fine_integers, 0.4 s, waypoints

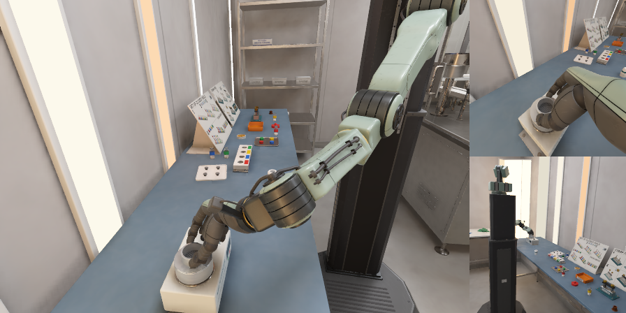R 595 -563 131, 27 -51 -82, -88 -47 1, 29, tips 22 24 149, 20 90 150, 8 54 76, -14 51 68. Base. Camera 966 -377 532, -89 -21 -41, -21 98 -4
59516,-56342,13093,23393,-13958,7409,2933,2161,2369,14856,2013,8992,15041,825,5431,7587,-1377,5140,6761,0,0,0

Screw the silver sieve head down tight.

59382,-56102,12996,24698,-12390,7744,3556,2028,1723,14856,1975,9548,15041,825,5331,7787,-1377,5040,6961,7,1,2
